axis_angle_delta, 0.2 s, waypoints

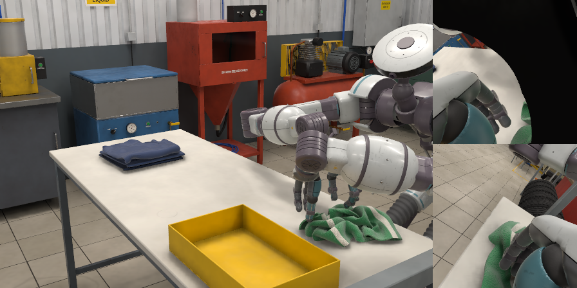R 599 113 52, -1 5 -100, 1 100 5, 45, tips 21 25 153, 30 91 154, 6 91 154. L 785 147 72, -2 -2 -100, 50 86 -2, 40, tips 22 -28 153, 30 -88 155, 6 -88 154. Base. Camera 1694 1079 658, -52 -81 -29, -84 54 -1

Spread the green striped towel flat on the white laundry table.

right position: 0.0 0.0 -1.3; gripper: 4.5; thumb: 0.0 0.0 0.0; index: 0.0 0.0 0.0; middle: 0.0 0.0 0.0
left position: 0.0 0.1 -1.8; rotation: -0.39 0.13 0.91 2.7; gripper: 4.0; thumb: 0.0 0.0 0.0; index: 0.0 0.0 -0.1; middle: 0.0 0.0 0.0
base: 0.0 0.0 0.0
